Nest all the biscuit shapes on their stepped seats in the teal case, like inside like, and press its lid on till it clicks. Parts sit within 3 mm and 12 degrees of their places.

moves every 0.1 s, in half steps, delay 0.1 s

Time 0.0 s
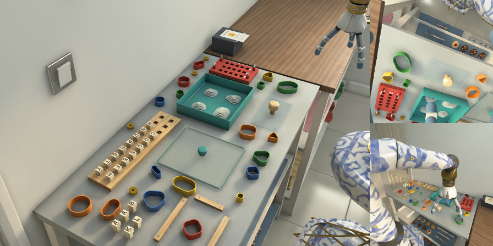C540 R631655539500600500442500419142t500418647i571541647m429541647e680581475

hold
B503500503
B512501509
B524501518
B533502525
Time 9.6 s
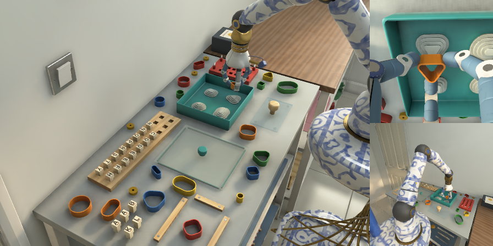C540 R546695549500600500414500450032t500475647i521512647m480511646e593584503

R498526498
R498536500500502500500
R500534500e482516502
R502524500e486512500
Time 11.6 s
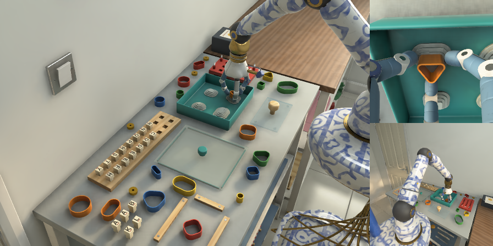C540 R546705549501600499413500451039t500472647i524514647m477513647e588589505

hold
hold
R500488500
R500468498
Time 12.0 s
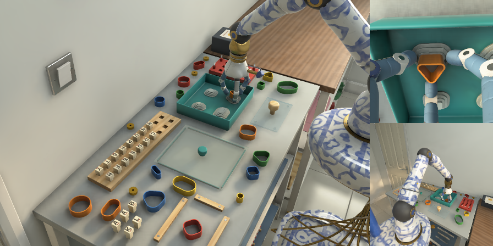C540 R546704549501600499413500451043t500471647i526515647m475514647e588589505

R499460474500498500500
R498464436500496500500
R493474404500492500500
R493486384500490500500
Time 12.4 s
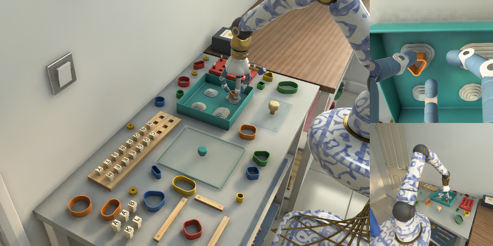C540 R545697540500600500414500449043t500471647i526515647m475514647e592584500

R491496374500488498500
R491500372498488498500
R493500372498486500500e517488443
R493498372500484500500
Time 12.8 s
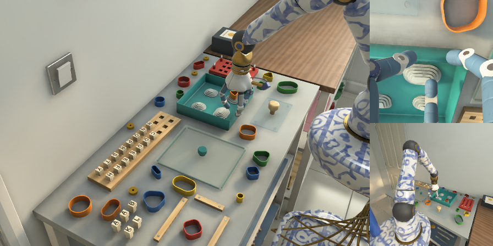C540 R544696512501600500419500442043t500471647i526515647m475514647e596579488

R491498370500484500500
R491500372498486500500
R493500374498486500500
R493500372498484500500
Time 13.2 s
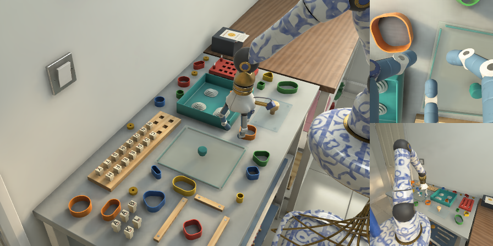C540 R542696484500600500426500433043t500471647i526515647m475514647e600577476

R493500372498484500500
R491500372498486500500e501512445
R493500372500486500500
R493502372500486500500
